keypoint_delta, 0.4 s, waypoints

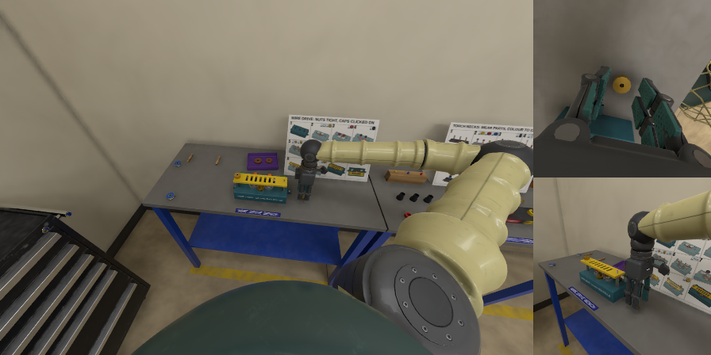R 167 662 566, 0 100 -1, -12 -1 -99, 44. Base. Head -35 45. Camera 705, 0 71 71, 100 0 0

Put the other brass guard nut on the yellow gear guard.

R500521499497499476503500528
